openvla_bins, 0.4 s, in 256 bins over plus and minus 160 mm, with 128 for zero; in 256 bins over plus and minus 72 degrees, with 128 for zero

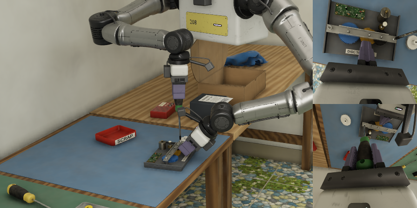R 72 -35 1703, 1 95 31, 3 31 -95, 33. L 93 147 1683, -63 62 47, 35 -31 89, 0. Base. Camera 707, -5 -95 -31

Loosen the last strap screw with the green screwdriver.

128 133 130 127 99 118 0 128 128 128 128 128 128 1 128 128 128
